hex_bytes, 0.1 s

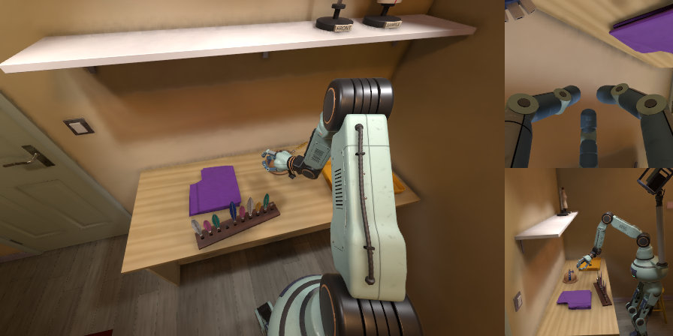R 65 640 613, -64 47 61, -76 -29 -58, 21, tips 0 -19 146, 16 9 146, -16 9 146. Base. Camera 834, 0 76 66, 100 0 0

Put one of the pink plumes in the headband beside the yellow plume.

7F093A7F98558147CDDAD800800800800800800800800800800800800
